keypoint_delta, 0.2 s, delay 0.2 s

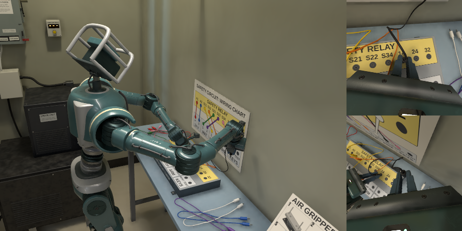R 301 699 1138, 14 84 52, 93 6 -36, 13. L 153 837 1238, 57 82 4, 6 0 -100, 12. Base. Camera 1774, 1 42 91, 100 -3 0

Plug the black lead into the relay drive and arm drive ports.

R500500500511501496489499504 L500506500500501513501501488 B500500500
